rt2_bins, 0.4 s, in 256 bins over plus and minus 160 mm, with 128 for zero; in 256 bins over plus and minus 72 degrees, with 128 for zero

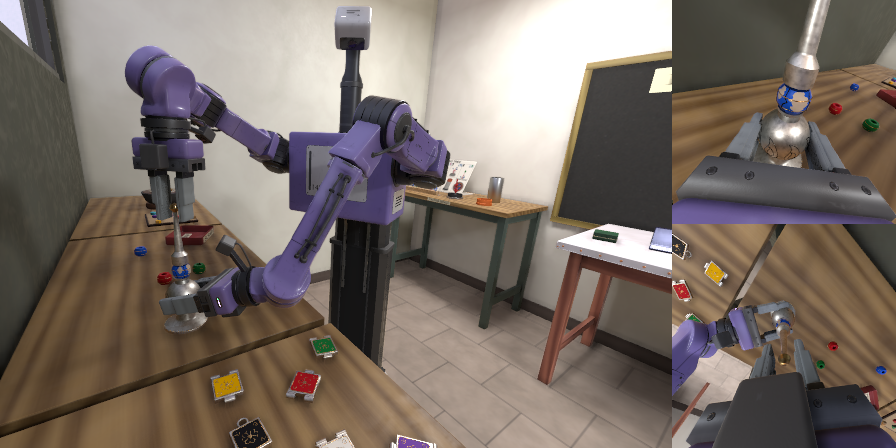R 585 -74 214, 0 0 -100, 33 -94 0, 30. L 587 -77 54, 30 -92 -26, -95 -31 0, 59. Base. Camera 913 399 343, -86 -43 -26, -46 89 4

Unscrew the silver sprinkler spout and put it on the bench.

0 128 129 129 128 128 132 255 128 128 128 128 128 128 122 128 128 128
